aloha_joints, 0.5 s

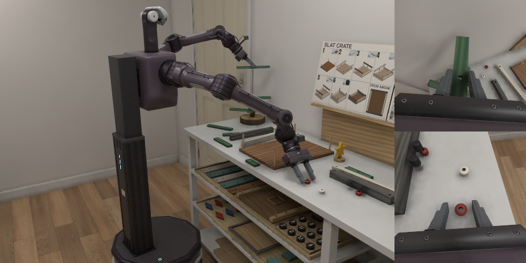R joints 58 87 -90 68 -50 -35 -11, 319 -796 21, -8 -70 -71, -99 11 0, 44. L joints 109 18 -93 61 -56 6 -75, 734 3 363, 58 -40 -71, -57 -82 0, 29. Torso joints 728. Base. Camera -772 -1691 668, 51 80 -30, 83 -55 -4
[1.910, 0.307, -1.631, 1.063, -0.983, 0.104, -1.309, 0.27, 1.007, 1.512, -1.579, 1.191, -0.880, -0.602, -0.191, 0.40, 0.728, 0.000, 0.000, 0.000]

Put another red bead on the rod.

[1.850, 0.335, -1.642, 1.116, -0.930, 0.057, -1.308, 0.00, 0.998, 1.498, -1.584, 1.175, -0.871, -0.598, -0.190, 0.00, 0.728, 0.000, 0.000, 0.000]
